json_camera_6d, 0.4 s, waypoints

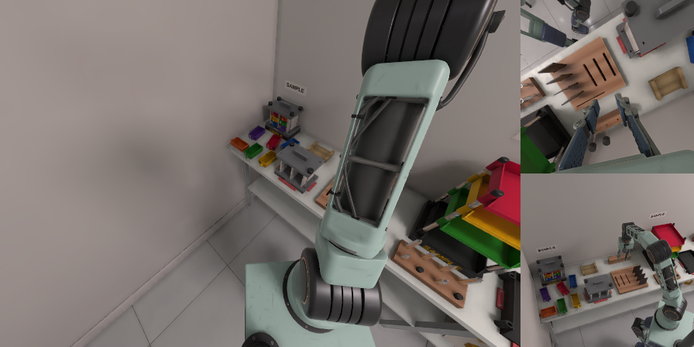R 401 -59 647, 0 63 77, -53 -66 54, 38. Base. Camera 647, 0 -63 -78
{"arm": {"position": [0.401, -0.059, 0.647], "rotation": [-0.846, 0.411, -0.339, -0.532, -0.656, 0.535], "gripper": 0.038}, "base": [0.000, 0.000, 0.000]}

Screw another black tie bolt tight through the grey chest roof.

{"arm": {"position": [0.530, -0.073, 0.669], "rotation": [-0.703, 0.556, -0.443, -0.711, -0.543, 0.447], "gripper": 0.038}, "base": [0.000, 0.000, 0.000]}
